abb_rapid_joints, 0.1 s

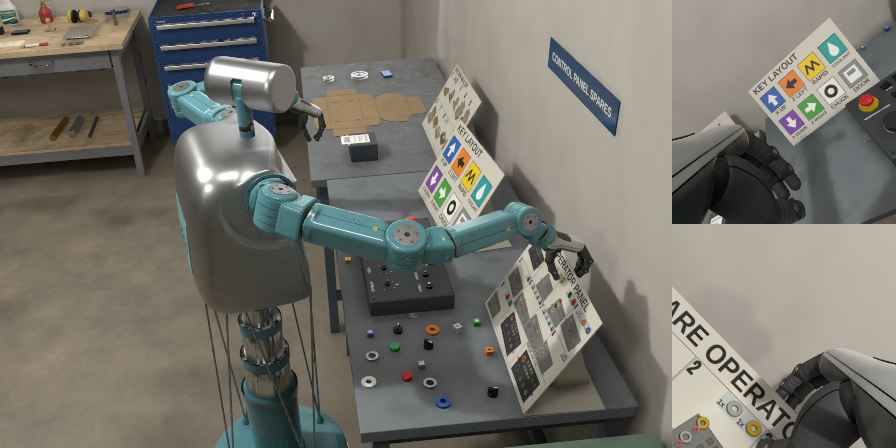R joints 77 42 -63 49 55 -51 21, 687 -445 251, 14 -4 -99, 97 -21 14, 38, tips 15 20 124, 24 73 125, 7 72 125. L joints 96 113 -83 139 79 -64 29, 312 420 319, 0 1 -100, -100 -1 0, 8, tips 15 -35 125, 24 -58 125, 6 -59 126. Torso joints 416. Base. Camera -232 -1640 1304, 24 82 -53, 95 -31 -6
T_ROB_R: MoveAbsJ [76.9,41.5,-62.9,48.5,55.5,-50.7,20.6], vmax, fine, tool0;
T_ROB_R: g_MoveTo 37.7;
T_ROB_R: Set_thumb [15.2,19.9,123.8];
T_ROB_R: Set_index [24.0,72.6,124.9];
T_ROB_R: Set_middle [6.9,72.5,125.2];
T_ROB_L: MoveAbsJ [96.2,113.4,-83.0,139.1,79.1,-64.3,29.2], vmax, fine, tool0;
T_ROB_L: g_MoveTo 8.5;
T_ROB_L: Set_thumb [14.8,-35.1,124.6];
T_ROB_L: Set_index [24.1,-58.4,125.2];
T_ROB_L: Set_middle [6.3,-58.8,125.7];
Set_torso [416.2];
Set_base [0.0,0.0,0.0];

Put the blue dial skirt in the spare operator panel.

T_ROB_R: MoveAbsJ [77.2,41.6,-62.9,48.8,55.5,-51.1,20.6], vmax, fine, tool0;
T_ROB_R: g_MoveTo 37.8;
T_ROB_R: Set_thumb [14.8,19.9,123.9];
T_ROB_R: Set_index [23.9,73.6,124.9];
T_ROB_R: Set_middle [7.0,73.4,125.2];
T_ROB_L: g_MoveTo 8.7;
T_ROB_L: Set_thumb [14.8,-34.5,124.3];
T_ROB_L: Set_index [23.9,-59.1,126.0];
T_ROB_L: Set_middle [6.3,-59.0,125.7];
